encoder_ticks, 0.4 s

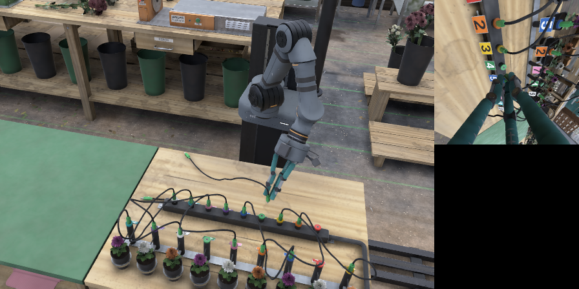R joints -12 -36 14 140 -78 37 149, 521 151 935, 50 -19 -85, 68 69 25, 15. Torso joints 733. Base. Camera 1415 286 1861, -73 -27 -63, -36 93 2
1914,1639,2211,3641,1156,2473,3738,15,733,0,0,2048

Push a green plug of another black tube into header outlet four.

2087,1449,2305,3619,965,2443,3884,0,733,0,0,2048
